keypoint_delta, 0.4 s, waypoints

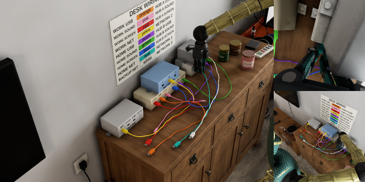R 292 1159 1656, 1 100 -1, 65 0 76, 14. Camera 1211, -4 62 79, 100 6 0

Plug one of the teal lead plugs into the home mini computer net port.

R501501499492500492505501508
